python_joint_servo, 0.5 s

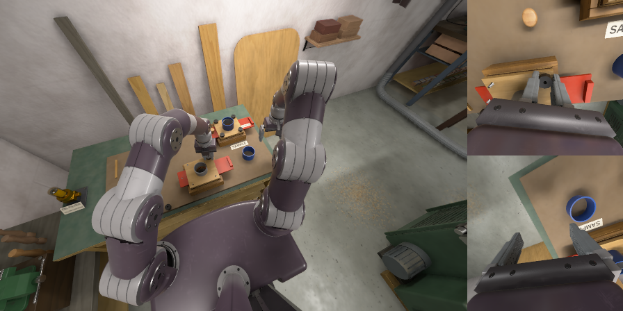R joints 30 25 17 99 0 38 -17, 404 -390 998, 1 0 -100, 23 97 0, 94. L joints -34 40 20 78 0 41 -165, 446 -68 939, 0 0 -100, -32 -95 0, 26. Torso joints 751. Base. Camera 7 -29 1613, 50 -20 -84, -37 -93 0
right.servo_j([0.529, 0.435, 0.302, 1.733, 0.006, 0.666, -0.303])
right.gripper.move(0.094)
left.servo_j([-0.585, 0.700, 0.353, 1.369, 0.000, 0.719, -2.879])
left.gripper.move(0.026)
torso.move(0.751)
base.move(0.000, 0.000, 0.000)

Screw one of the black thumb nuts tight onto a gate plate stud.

right.servo_j([0.530, 0.435, 0.302, 1.733, 0.006, 0.666, -0.304])
left.servo_j([-0.585, 0.697, 0.357, 1.368, 0.000, 0.716, -2.163])
left.gripper.move(0.041)
